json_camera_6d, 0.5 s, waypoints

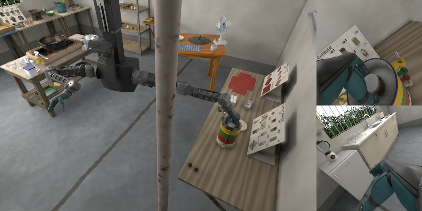R -752 34 1361, -3 97 -26, -98 1 18, 96, tips 15 -12 123, 21 106 124, 4 106 125, -13 107 122. L 547 145 1380, 1 75 66, -87 -33 38, 39, tips 15 -9 124, 15 -83 125, 6 -44 67, -10 -41 59. Base. Camera 1219, -1 -75 -66
{"right": {"position": [-0.752, 0.034, 1.361], "rotation": [-0.179, -0.257, -0.950, -0.983, 0.013, 0.182], "gripper": 0.096, "thumb": [0.015, -0.012, 0.123], "index": [0.021, 0.106, 0.124], "middle": [0.004, 0.106, 0.125], "ring": [-0.013, 0.107, 0.122]}, "left": {"position": [0.547, 0.145, 1.380], "rotation": [-0.502, 0.577, -0.644, -0.865, -0.330, 0.378], "gripper": 0.039, "thumb": [0.015, -0.009, 0.124], "index": [0.015, -0.083, 0.125], "middle": [0.006, -0.044, 0.067], "ring": [-0.010, -0.041, 0.059]}, "base": [0.000, 0.000, 0.000]}

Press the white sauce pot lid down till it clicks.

{"right": {"position": [-0.752, 0.034, 1.361], "rotation": [-0.179, -0.257, -0.950, -0.983, 0.013, 0.182], "gripper": 0.096, "thumb": [0.015, -0.012, 0.123], "index": [0.021, 0.106, 0.124], "middle": [0.004, 0.106, 0.125], "ring": [-0.013, 0.107, 0.122]}, "left": {"position": [0.547, 0.133, 1.369], "rotation": [-0.502, 0.577, -0.644, -0.865, -0.330, 0.379], "gripper": 0.041, "thumb": [0.014, -0.009, 0.124], "index": [0.015, -0.085, 0.125], "middle": [0.006, -0.044, 0.074], "ring": [-0.010, -0.040, 0.066]}, "base": [0.000, 0.000, 0.000]}
